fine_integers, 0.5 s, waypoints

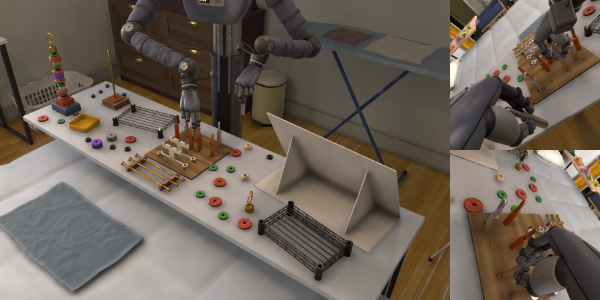R 524 74 83, 0 1 -100, 91 42 0, 9, tips 16 35 124, 23 58 125, 6 60 125, -10 40 62, -21 39 56. L 421 240 171, 0 1 -100, -94 35 0, 9, tips 15 -36 124, 24 -58 125, 5 -60 125, -11 -43 56, -22 -42 51. Base. Camera 1906 650 982, -78 -26 -57, -31 95 0
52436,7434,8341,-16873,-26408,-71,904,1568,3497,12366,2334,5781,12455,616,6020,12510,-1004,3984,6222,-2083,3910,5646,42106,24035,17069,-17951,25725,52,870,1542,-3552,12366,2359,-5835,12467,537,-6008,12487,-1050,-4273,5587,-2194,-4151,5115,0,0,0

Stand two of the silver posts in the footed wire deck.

52401,6206,18578,-15784,-27100,-90,0,1559,4429,12095,2334,5481,12355,614,5443,12332,-989,4100,5672,-2086,3984,5278,42785,22446,17373,-18473,25358,47,0,1627,-4645,12033,2258,-5370,12317,613,-5419,12263,-1073,-4300,5551,-2145,-4128,5140,-9,0,0
